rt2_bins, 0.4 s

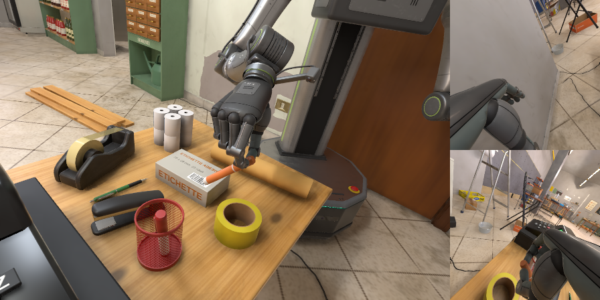R 633 -450 629, 26 4 -96, 83 -52 20, 4, tips 21 39 128, 22 68 130, 8 54 75, -12 51 67, -26 49 60. L 601 266 618, 0 0 -100, -100 0 0, 114, tips 18 13 147, 25 -124 148, 5 -125 149, -15 -125 145, -33 -123 122. Camera 999 -531 875, -86 9 -51, 3 99 14

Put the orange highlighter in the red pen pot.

0 152 83 159 184 113 114 255 128 128 128 128 128 128 128 128 128 128 128 128 128 128 128 128 128 128 128 128 128 0 128 128 128 128 128 128 128 128 128 128 128 128 128 128 128
